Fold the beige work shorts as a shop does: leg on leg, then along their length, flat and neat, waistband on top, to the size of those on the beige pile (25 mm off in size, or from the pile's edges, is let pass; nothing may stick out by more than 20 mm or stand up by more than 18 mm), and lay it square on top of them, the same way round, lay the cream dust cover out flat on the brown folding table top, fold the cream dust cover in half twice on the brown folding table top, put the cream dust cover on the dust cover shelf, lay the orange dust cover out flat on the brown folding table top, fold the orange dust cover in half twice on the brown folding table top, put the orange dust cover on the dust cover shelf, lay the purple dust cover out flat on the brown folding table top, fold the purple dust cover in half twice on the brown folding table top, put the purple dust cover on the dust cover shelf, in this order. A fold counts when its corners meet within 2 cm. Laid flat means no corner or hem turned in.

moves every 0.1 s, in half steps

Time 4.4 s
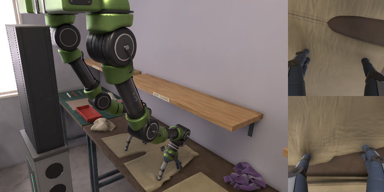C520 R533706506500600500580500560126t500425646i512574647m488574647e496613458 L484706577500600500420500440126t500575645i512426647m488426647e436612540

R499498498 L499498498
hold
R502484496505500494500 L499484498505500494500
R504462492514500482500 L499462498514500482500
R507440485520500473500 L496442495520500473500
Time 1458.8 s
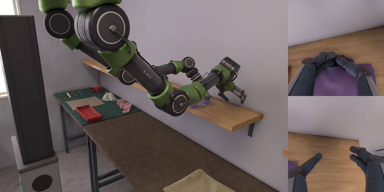C520 R614605521560576523561475425070t500456645i512543647m488542646e521579447 L589615561549579538534522409002t500509642i512490644m488488645e474572526

Lt500504502i500498501m500500501
L496504498i500498501
R497498500 Lm500499501
Lt500502501i500498501m500498501
hold
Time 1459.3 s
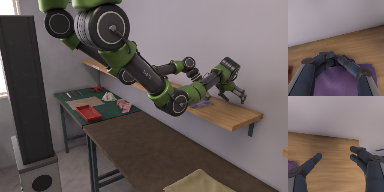C520 R614605521560576523561475425070t500456645i512543647m488542646e521579447 L589615561548579539534524409008t500513644i512487646m488489645e474572526

Lt500501500i500499500m500499501
Lt500496499i500504499m500502500
L497502500t500491496i500508497m500506498
Lt500488495i500510496m500509497
L496500498i500508497m500509497
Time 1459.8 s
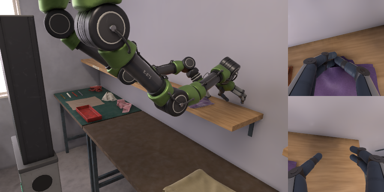C520 R614605521560576523561475425070t500456645i512543647m488542646e521579447 L589615561548579539534524409000t500504641i512494643m488492644e474572526

L496494495m500508498
L495486494t500496498i500504499
L494478492t500495498m500507498
L495472494t500499500i500501500m500503499
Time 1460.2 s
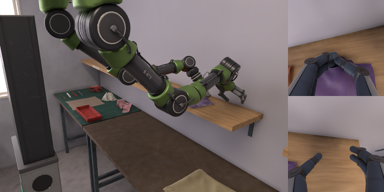C520 R614605521560576523561475425070t500456645i512543647m488542646e521579447 L589613560548579539534524409000t500504641i512495643m488493644e474572526

L495470494t500502502i500498501m500501500
L495472494
L495472494
L495474494
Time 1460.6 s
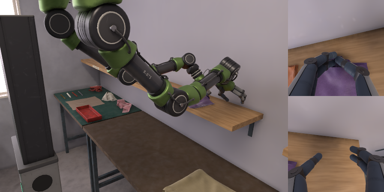C520 R614605521560576523561475425070t500456645i512543647m488542646e521579447 L589609559548579539534524409000t500506643i512494644m488493645e474572525

L496480495t500499500m500502500
Li500501500
hold
hold
Lm500502499
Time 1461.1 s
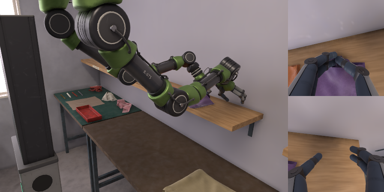C520 R614605521560576523561475425070t500456645i512543647m488542646e521579447 L589607559548579539534524409000t500506643i512494644m488494645e474572525

Lt500498499
R496498501501500502500t500504500i500496499m500496500
R492498503511500512500t500512500i500488499m500488500 L494494499496498498500
R489500505522500524500t500512500i500488500m500488500 L492488496492498496500
R486502508531500532500t500512500i500488500m500488500 L492482496489498495500
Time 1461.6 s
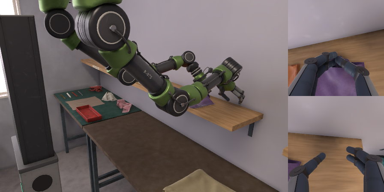C520 R613605522555579528562484423049t500466645i512532647m488532647e522578447 L589607559549579537535521409000t500506643i512494644m488494645e474572525

R484504509534498537500t500508500 L493480493486498495500
R484504509537498537500t500507499i500495499m500495499 L494480495486498495500
R484504509538498539500t500503500i500497500m500497500 L491482494486498495500
R485502511538498539500t500504499i500497499m500497499 L492482496486498495500
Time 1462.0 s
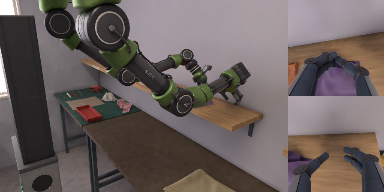C520 R610607524538581544563512424036t500474645i512526646m488526646e525577444 L588604558550580532536514408000t500506643i512494644m488494645e473573526

R485502511537498540500t500513496i500490498m500490498 L492482496486498495500
R484502512535498539500t500501500i500499500m500499500 L492482496485498493500
R483504510535500539500t500508498i500494499m500494499 L492480496485498493500
R483506510538500539500t500495502i500502501m500502501 L491480494485498493500
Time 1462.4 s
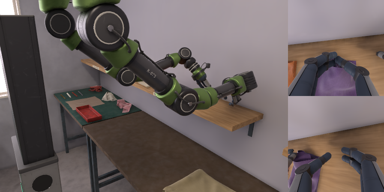C520 R608607527520577560558540429023t500481643i512521645m488521645e529575441 L587601557553581526538505408000t500506643i512494644m488494645e472574528

R484506509537500537500i500501501 L491482494488498494500
R489502505527500527500 L492486496
Rm500501501
L497494500497500500500
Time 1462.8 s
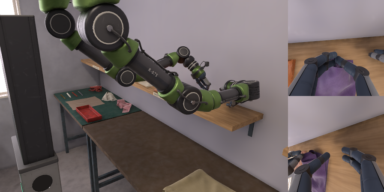C520 R607608528510570570551557436030t500476645i512522646m488523646e531573440 L587599556554581523538501408000t500506643i512494644m488494645e471575528

R494498499
hold
hold
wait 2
L496500501485500493500
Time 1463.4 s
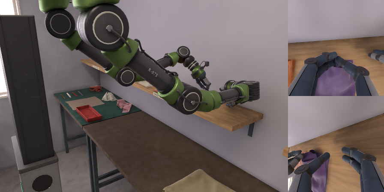C520 R606608528510570571551557436030t500476645i512522646m488523647e531573440 L587599557554581522538500408000t500506643i512494644m488494645e471574528

L497500502469500488500
L495502504457500484500
R496498501 L496500505453500482500
L495502506450500482500
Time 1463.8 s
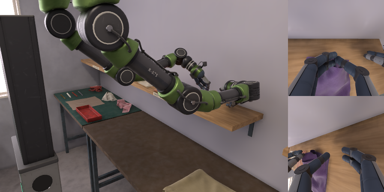C520 R606608528510570571551557436030t500476645i512522646m488523647e531573440 L587600557559580507538481409000t500506643i512494644m488494645e470574532

L495502504450500482500
L495502504449498480500
L497502502449500480500
L495502504449500480500
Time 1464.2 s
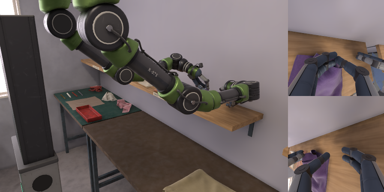C520 R606608528510570571551557436030t500476645i512522646m488523647e531573440 L587600557567573486535453419000t500506643i512494644m488494645e467574536

L495502504450500482500
L495504504450500482500
L497504502453498482500
L497502502465498486500
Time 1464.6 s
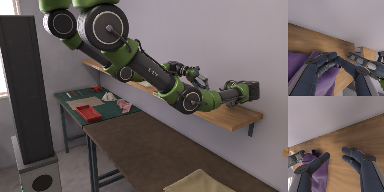C520 R606608528510570571551557436030t500476645i512522646m488523647e531573440 L587601557573560468529430435000t500506643i512494644m488494645e467572540

hold
hold
hold
hold
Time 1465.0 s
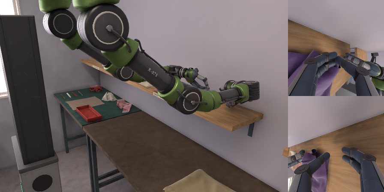C520 R606608528510570571551557436030t500476645i512522646m488523647e531573440 L587601557575555463527424441000t500506643i512494644m488494645e467571541

hold
hold
hold
L495498496
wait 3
